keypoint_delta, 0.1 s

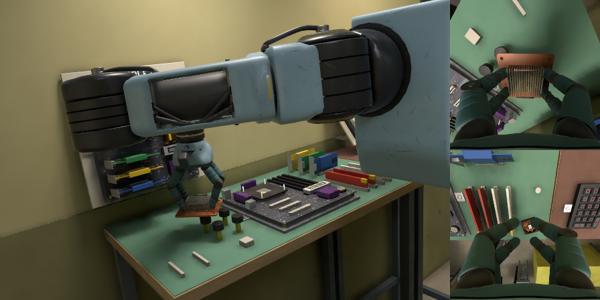R 404 225 1026, 0 100 0, 82 0 57, 16, tips 19 -16 131, 19 16 131, -19 16 131, -19 -17 131. L -88 274 752, 0 100 0, -99 0 14, 48, tips 19 32 130, 19 -32 131, -19 -32 131, -19 32 131. Base. Camera 350, -2 22 98, 99 11 0

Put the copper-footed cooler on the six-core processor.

R500500500500499500500499500t500500500i500501500m500500500r500501500 L543495529526499523477499478t500478494i500533488m500534488r500468489 B500500500
